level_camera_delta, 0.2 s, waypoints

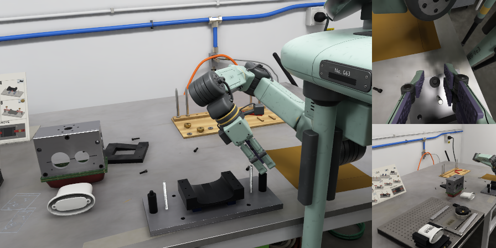R 177 410 793, 57 82 -1, -2 0 -100, 34. Base. Camera 516, -2 35 94, 100 6 0

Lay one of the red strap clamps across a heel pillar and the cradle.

R500460560512539509503 B500500500
